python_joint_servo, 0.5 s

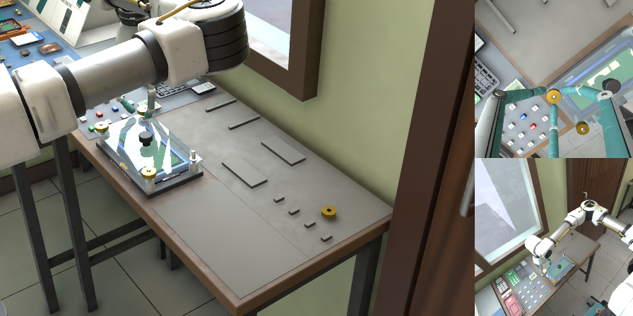R joints 103 3 -96 105 95 -83 -106, 470 176 60, 0 0 -100, -89 -45 0, 34, tips 0 -23 199, 20 12 199, -21 12 199. Torso joints 264. Base. Camera 42 -926 782, 42 69 -59, 86 -51 1
arm.servo_j([1.803, 0.048, -1.674, 1.824, 1.658, -1.451, -1.847])
arm.gripper.move(0.034)
arm.move_thumb(0.000, -0.023, 0.199)
arm.move_index(0.020, 0.012, 0.199)
arm.move_middle(-0.021, 0.012, 0.199)
torso.move(0.264)
base.move(0.000, 0.000, 0.000)

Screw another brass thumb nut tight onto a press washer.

arm.servo_j([1.772, 0.053, -1.646, 1.825, 1.636, -1.482, -2.902])
arm.gripper.move(0.022)
arm.move_thumb(0.000, -0.016, 0.199)
arm.move_index(0.015, 0.008, 0.199)
arm.move_middle(-0.014, 0.008, 0.199)
